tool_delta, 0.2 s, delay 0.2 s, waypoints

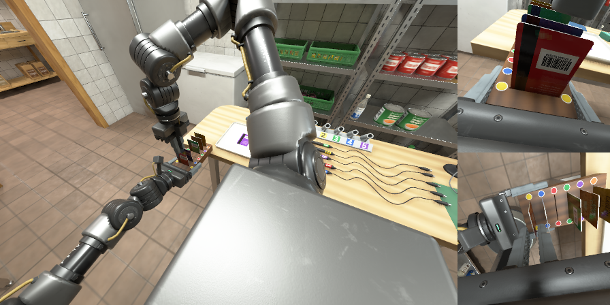R -177 378 395, 0 100 0, 44 0 90, 14. L -166 483 419, 42 25 87, 90 0 -44, 88. Camera 500, 0 71 70, 100 0 0

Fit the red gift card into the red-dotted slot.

R498499520502500500500 L501500501500500500490
